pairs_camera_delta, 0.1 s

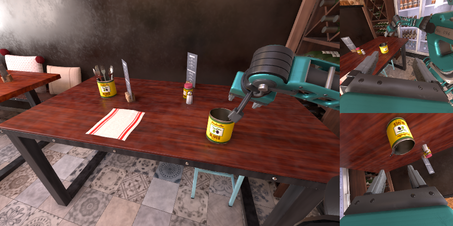R 230 -42 471, 25 19 95, -88 -36 30, 61. L -268 25 172, 92 -2 39, 28 75 -60, 94. Camera 1213, 0 -85 -53

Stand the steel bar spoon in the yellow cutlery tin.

R: position x=+0 y=-1 z=-1 rotation rx=+0.0 ry=+0.1 rz=+0.0
